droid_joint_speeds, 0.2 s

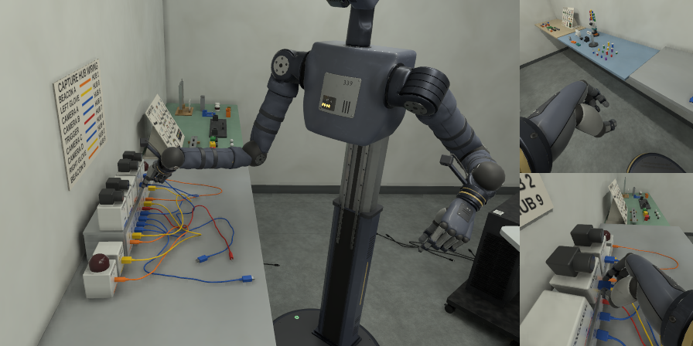R joints 10 13 14 87 -41 -93 133, 446 -553 137, 40 -47 -79, -77 -64 0, 1, tips 10 36 122, 15 64 126, 5 40 64, -10 38 59, -21 38 54. L joints -50 16 50 137 71 -62 10, 265 370 241, 19 -49 -85, -93 -36 0, 17, tips 15 -24 124, 15 -69 126, 6 -43 74, -9 -40 66, -21 -39 60. Torso joints 909. Base. Camera 1180 629 776, -69 -60 -40, -67 74 5

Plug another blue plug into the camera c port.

[-0.08, 0.02, 0.01, 0.07, 0.05, 0.08, -0.06, 0.97, 0.001, -0.016, 0.002, 0.000, 0.016, 0.002, 0.000, 0.000, 0.000, 0.000, 0.000, 0.000, 0.000, 0.000, 0.000, 0.00, -0.01, 0.00, 0.01, -0.01, 0.00, 0.01, 0.82, 0.000, 0.000, 0.000, 0.000, 0.000, 0.000, 0.000, 0.000, 0.000, 0.000, 0.000, 0.000, 0.000, 0.000, 0.000, 0.000, 0.000, 0.000, 0.01]
